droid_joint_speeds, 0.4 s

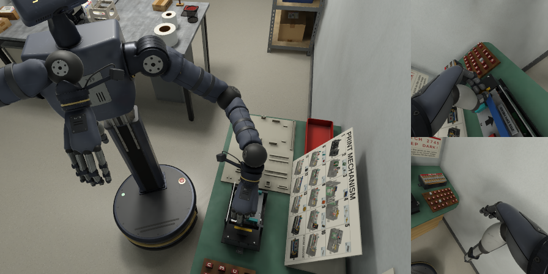R joints 120 8 -85 104 85 -96 95, 433 73 476, 0 0 -100, 100 0 0, 96, tips 15 -12 123, 21 106 124, 4 106 125, -13 107 122, -28 104 102. L joints 6 48 2 97 67 -66 -31, 507 393 124, 5 -3 -100, -85 53 -5, 7, tips 24 -38 122, 23 -59 124, 5 -61 125, -10 -42 57, -22 -41 52. Torso joints 832. Base. Camera 861 270 1020, -61 7 -79, 22 97 -8

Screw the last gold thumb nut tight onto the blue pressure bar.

[0.00, 0.00, 0.00, 0.01, 0.00, 0.00, 0.01, 0.00, 0.000, 0.000, 0.000, 0.000, 0.000, 0.000, 0.000, 0.000, 0.000, 0.000, 0.000, 0.000, 0.000, 0.000, 0.000, 0.17, 0.04, -0.10, -0.23, 0.34, -0.18, -0.56, 1.00, 0.000, 0.000, 0.000, 0.000, 0.000, 0.000, 0.000, 0.000, 0.000, 0.000, 0.000, 0.000, 0.000, 0.000, 0.000, 0.000, 0.000, 0.000, 0.000]
